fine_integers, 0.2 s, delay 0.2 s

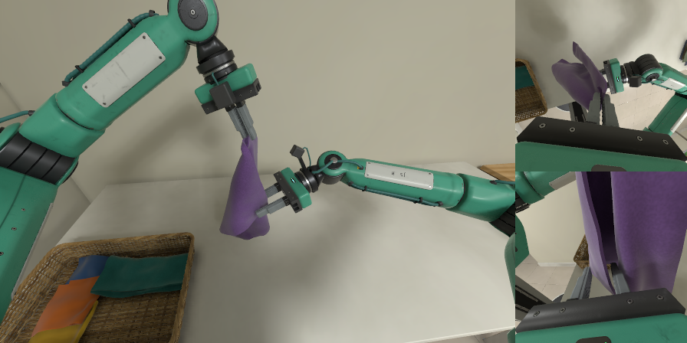R 473 -40 292, -19 90 -38, 98 21 1, 34. L 513 -22 473, -7 -37 -93, -25 -89 38, 5. Base. Head -5 36. Camera 143 -9 645, 80 -7 -59, -9 -100 0
47284,-3971,29181,-12935,-16187,-8786,3438,51339,-2235,47262,27313,-3588,-271,496,0,0,0,-875,6286

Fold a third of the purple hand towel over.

47284,-3962,29177,-12934,-16187,-8786,3439,51322,-2250,47281,27309,-3636,-267,0,5,0,0,-858,6295
